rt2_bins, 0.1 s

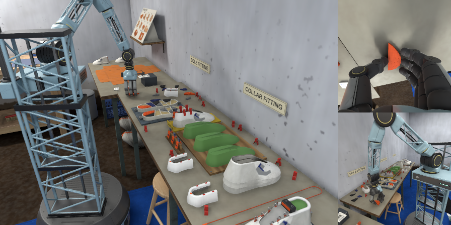R 448 -340 24, 0 0 -100, -100 0 0, 34, tips 0 -29 176, 30 24 178, 0 28 178, -30 25 177. Base. Camera -1347 -595 717, 90 -1 -44, -2 -100 -3

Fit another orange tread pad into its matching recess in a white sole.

0 128 128 128 128 128 128 225 128 128 128 128 128 128 128 127 128 128 128 128 128 128 128
